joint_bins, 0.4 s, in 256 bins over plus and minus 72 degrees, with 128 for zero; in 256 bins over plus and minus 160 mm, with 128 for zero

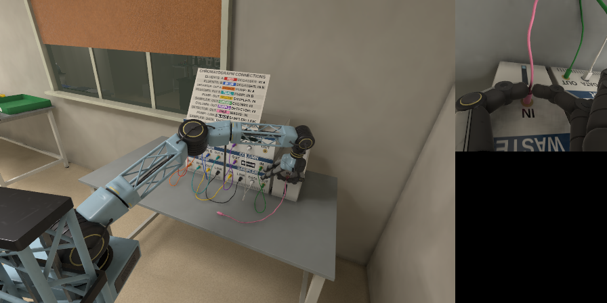R joints 25 68 -71 58 76 90 -162, 656 -657 139, 24 9 -97, 12 98 12, 4, tips 0 -16 157, 30 116 165, 0 11 159, -30 113 167. Torso joints 395. Base. Camera -341 -492 774, 88 13 -45, 16 -99 4

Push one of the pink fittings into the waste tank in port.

128 127 128 130 127 128 127 34 128 126 128 128 134 123 128 129 128 128 132 124 128 128 128 128
